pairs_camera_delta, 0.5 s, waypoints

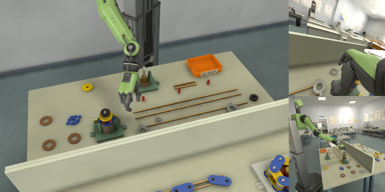R -40 39 1063, 17 84 51, -41 54 -74, 37, tips 15 11 113, 15 82 114, 6 44 74, -10 40 66. Base. Camera 1749, -1 -69 -72

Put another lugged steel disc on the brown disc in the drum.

position x=-11 y=+15 z=-28 rotation rx=-0.8 ry=+24.6 rz=+18.1 grip=-1 thumb thumb_x=+0 thumb_y=+1 thumb_z=+0 index index_x=+0 index_y=+0 index_z=+0 middle middle_x=+0 middle_y=+0 middle_z=+0 ring ring_x=+0 ring_y=+0 ring_z=+0
